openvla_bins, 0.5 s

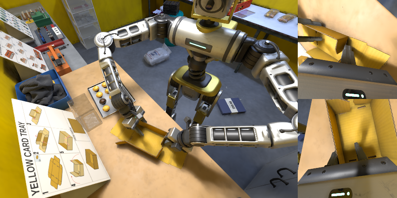R -25 156 733, 48 71 52, -47 71 -53, 44. L 89 207 680, -41 36 84, 78 61 12, 0. Base. Camera 689, -4 -62 -79

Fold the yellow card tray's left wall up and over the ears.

128 128 128 128 128 128 103 187 161 86 100 171 95 0 128 128 128
